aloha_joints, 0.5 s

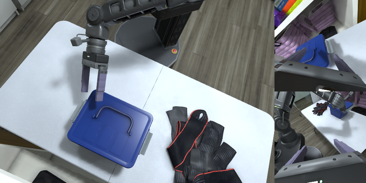R joints 6 11 26 106 23 69 87, 396 28 316, -21 67 -71, 96 27 -2, 110. L joints -117 -38 -123 106 58 -69 57, 585 547 172, 41 73 -55, 32 -68 -66, 110. Torso joints 486. Camera 579 798 797, -23 -29 -93, -92 39 10
[-2.035, -0.662, -2.142, 1.843, 1.010, -1.202, 0.989, 1.00, 0.106, 0.195, 0.446, 1.857, 0.396, 1.208, 1.518, 1.00, 0.486]

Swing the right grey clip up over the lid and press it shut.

[-2.004, -0.821, -2.151, 1.718, 0.888, -1.203, 0.894, 1.00, 0.107, 0.194, 0.445, 1.859, 0.397, 1.208, 1.515, 1.00, 0.487]
